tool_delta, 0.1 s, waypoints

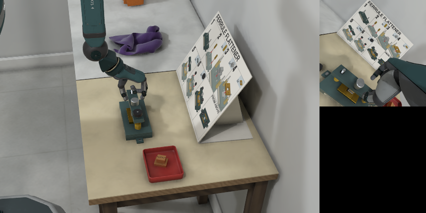R -68 1000 1263, 1 100 0, 99 -1 14, 24, tips 15 20 124, 15 74 126, 6 44 73. Base. Camera 1129, 1 64 77, 100 -2 0

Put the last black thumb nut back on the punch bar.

R581495516500500489502t500498500i500500499m500500502 B500500500
